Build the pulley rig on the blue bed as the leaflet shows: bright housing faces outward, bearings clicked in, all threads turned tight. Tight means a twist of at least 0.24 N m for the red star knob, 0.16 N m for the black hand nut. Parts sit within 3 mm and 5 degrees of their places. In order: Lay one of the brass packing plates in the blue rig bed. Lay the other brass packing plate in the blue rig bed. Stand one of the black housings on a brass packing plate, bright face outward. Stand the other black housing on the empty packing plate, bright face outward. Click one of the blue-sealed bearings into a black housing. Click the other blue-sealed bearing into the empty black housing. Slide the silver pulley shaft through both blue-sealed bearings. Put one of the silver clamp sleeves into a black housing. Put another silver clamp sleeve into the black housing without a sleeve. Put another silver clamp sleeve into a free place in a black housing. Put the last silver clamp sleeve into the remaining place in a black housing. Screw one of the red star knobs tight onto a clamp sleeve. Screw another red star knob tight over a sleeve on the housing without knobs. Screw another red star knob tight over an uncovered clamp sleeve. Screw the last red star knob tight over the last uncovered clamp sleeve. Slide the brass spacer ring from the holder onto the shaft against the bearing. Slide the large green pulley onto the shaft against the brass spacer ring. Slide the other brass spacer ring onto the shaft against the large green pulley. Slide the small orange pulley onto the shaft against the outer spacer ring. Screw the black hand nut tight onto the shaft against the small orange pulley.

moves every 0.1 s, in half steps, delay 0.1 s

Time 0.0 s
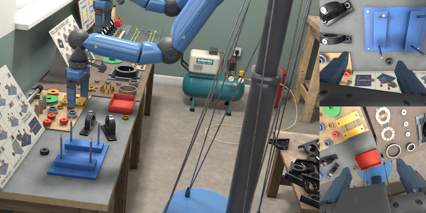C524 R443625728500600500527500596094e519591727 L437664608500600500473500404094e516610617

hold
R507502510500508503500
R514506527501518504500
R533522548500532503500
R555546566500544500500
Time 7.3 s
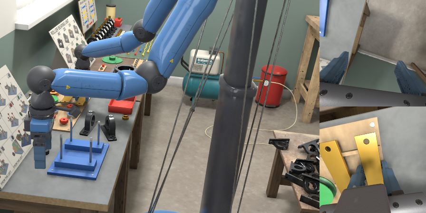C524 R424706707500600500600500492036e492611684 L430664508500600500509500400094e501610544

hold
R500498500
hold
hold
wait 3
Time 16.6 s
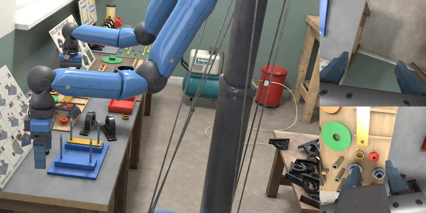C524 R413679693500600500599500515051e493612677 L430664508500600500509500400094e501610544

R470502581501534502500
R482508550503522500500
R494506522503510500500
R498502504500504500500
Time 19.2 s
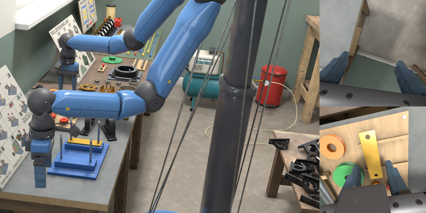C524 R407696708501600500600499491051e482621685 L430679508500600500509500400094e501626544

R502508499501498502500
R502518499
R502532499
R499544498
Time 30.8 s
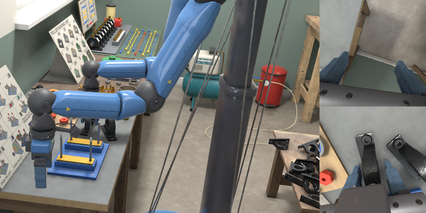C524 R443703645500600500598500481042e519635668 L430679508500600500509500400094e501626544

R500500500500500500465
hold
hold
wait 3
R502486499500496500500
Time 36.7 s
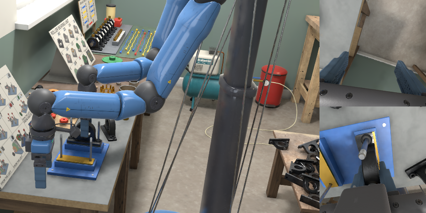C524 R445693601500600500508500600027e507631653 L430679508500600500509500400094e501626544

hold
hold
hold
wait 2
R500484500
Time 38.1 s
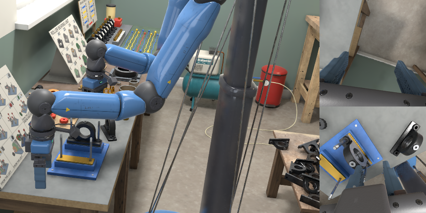C524 R453673615500600500552500585041e516634661 L430680508500600500509500400094e501626544

R554550602500578500500
R539548571502560499500
R521538539502538499500
R507522517500518500500
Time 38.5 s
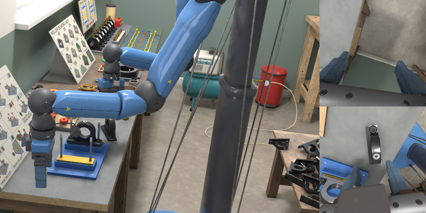C524 R464683637500600500590500544053e534636674 L430679508500600500509500400094e501626544

R501506504500506500500
R500500500
hold
R502502499
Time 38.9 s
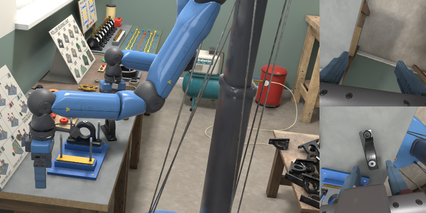C524 R465686639500600500593500536053e536635675 L430679508500600500509500400094e501626544

R502510499500498500500
R500522500500496500500
R500538500
R500552500
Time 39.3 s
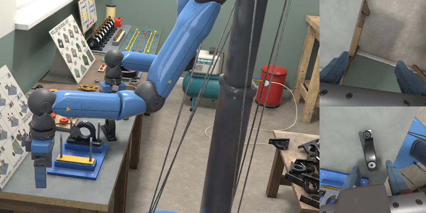C524 R465689638500600500593500537053e536635675 L430679508500600500509500400094e501626544

R500558500
R500552500
R500534500
R500518500
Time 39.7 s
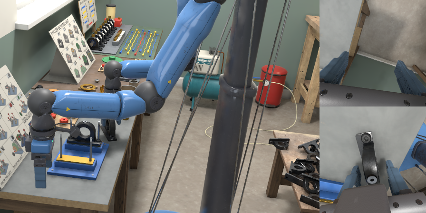C524 R465701638500600500593500538053e536635675 L430679508500600500509500400094e501626544

hold
hold
R500500500501500502460
R500500500500500500460
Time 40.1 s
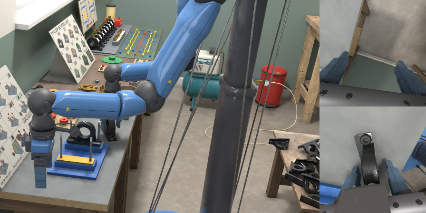C524 R465703638500600500593500538053e536635675 L430679508500600500509500400094e501626544

R501500502500500500460
hold
R500498500500500500460
R500498500500500500465
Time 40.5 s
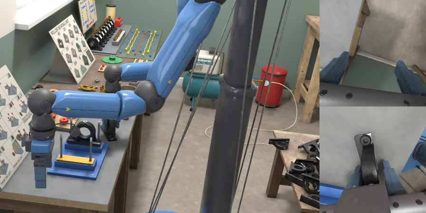C524 R465703639500600500593500538035e536635675 L430679508500600500509500400094e501626544

hold
hold
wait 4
R502484499500498500500
R500464497500492500500
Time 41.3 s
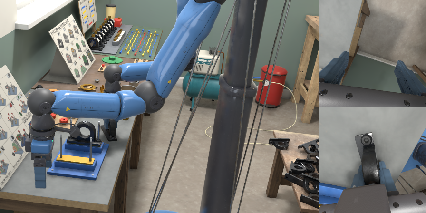C524 R465703639500600500593500538027e536635675 L430679508500600500509500400094e501626544

R496430491500482500500
R493402483500472500500
R488396464498468501500
R483404446498466501500
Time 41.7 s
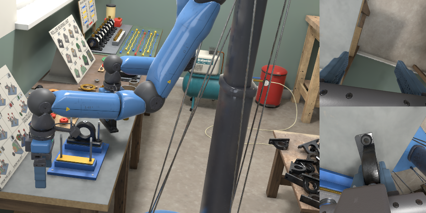C524 R465690637500600500587500549027e535636674 L430679508500600500509500400094e501626544

R477418430500464500500
R473430418500464500500
R470442408500466503500
R467450403498468504500
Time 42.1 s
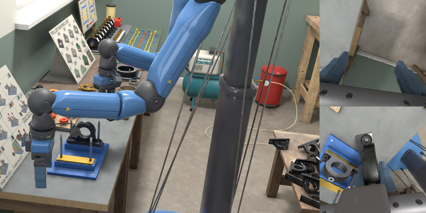C524 R460673623500600500571500571027e523635667 L430679508500600500509500400094e501626544

R467456403497466502500
R468460402497466502500
R470464401498466501500
R471468400502464499500
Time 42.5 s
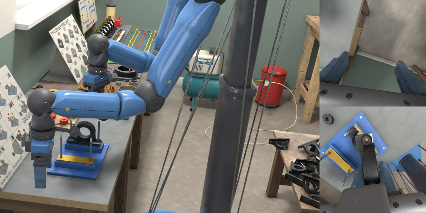C524 R452664601499600499550502586027e509632653 L430679508500600500509500400094e501626544

R473474398502464499500
R471484400500464500500
R474506410500466500500
R478528429500470500500
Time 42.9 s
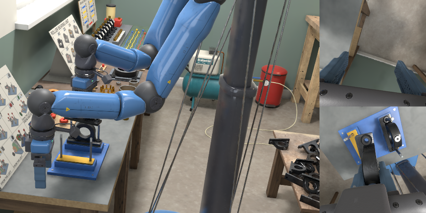C524 R446660578500600500524500597027e497623636 L430679508500600500509500400094e501626544

R488532459498480501500
R496524488498490501500
R501512502
hold
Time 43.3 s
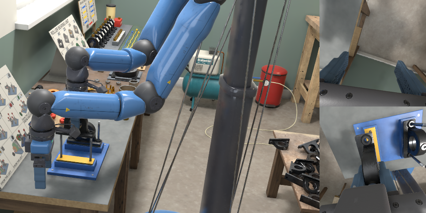C524 R443667568500600500508500600027e494618629 L430680508500600500509500400094e501626544

hold
R500494500
hold
R500498500
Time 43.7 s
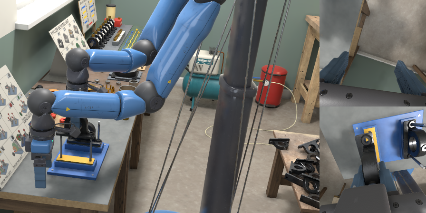C524 R443668568500600500508500600027e494618629 L430679508500600500509500400094e501626544

R500502500
R500504500
R500504500
R501506502
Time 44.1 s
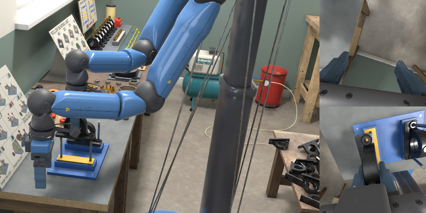C524 R442670568500600500508500600027e494618629 L430679508500600500509500400094e501626544

R503506500
R500494500
R502494499
hold
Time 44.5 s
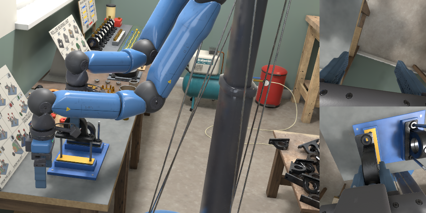C524 R442670568500600500508500600027e494618629 L430679508500600500509500400094e501626544

hold
R501494502
hold
hold
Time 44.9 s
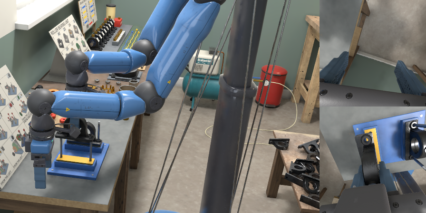C524 R442670568500600500508500600027e494618629 L430679508500600500509500400094e501626544

R502490499
R502486499
R502484499
R501486502
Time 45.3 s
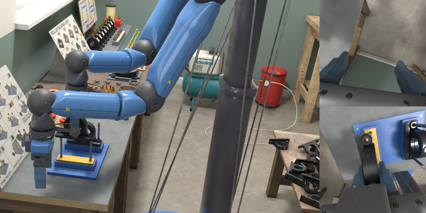C524 R442669568500600500508500600027e494618629 L430679508500600500509500400094e501626544

R501488502
hold
hold
hold
R503498500501498502500
